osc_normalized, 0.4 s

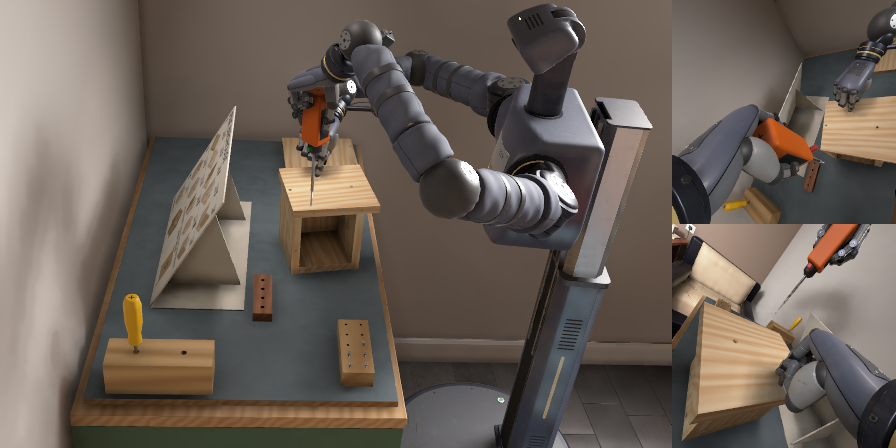R 502 -55 193, 13 46 -88, 22 85 48, 0, tips 21 44 80, 17 48 125, 6 44 74, -10 40 66, -22 38 60. L 509 133 411, -1 -1 -100, -80 60 0, 36, tips 15 -19 124, 24 -69 125, 6 -69 126, -10 -42 56, -22 -42 51. Base. Camera 443 1512 1093, 0 -83 -55, -100 -5 8

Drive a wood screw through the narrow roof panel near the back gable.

[0.000, 0.000, 0.000, 0.000, 0.000, 0.000, 1.00, 0.000, 0.000, 0.000, 0.000, 0.000, 0.000, 0.000, 0.000, 0.000, 0.000, 0.000, 0.000, 0.000, 0.000, 0.000, 0.246, -0.543, -0.014, 0.006, 0.000, -0.001, 0.56, 0.000, 0.000, 0.000, 0.000, 0.000, 0.000, 0.000, 0.000, 0.000, 0.000, 0.000, 0.000, 0.000, 0.000, 0.000, 0.000, 0.000, 0.000]
